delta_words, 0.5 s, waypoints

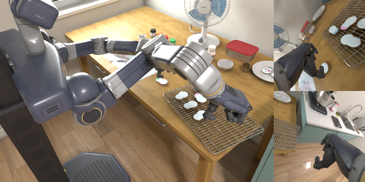R 207 489 439, -1 100 0, 100 1 2, 32, tips 15 15 108, 15 80 110, 6 43 74, -10 40 66, -21 39 59. L 110 719 964, 2 99 16, -95 7 -31, 33, tips 15 -13 109, 15 -80 110, 6 -43 74, -9 -39 65, -21 -39 60. Camera 778, -5 64 77, 100 7 0

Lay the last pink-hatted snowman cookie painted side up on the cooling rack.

R right 0 open 1t500500500i500500500m500500500r500500499l500501499 L left 86 down 5 away 94 tipaway 5 ccw 18 open 1t500500500i500500500m500500500r499499501l500500500
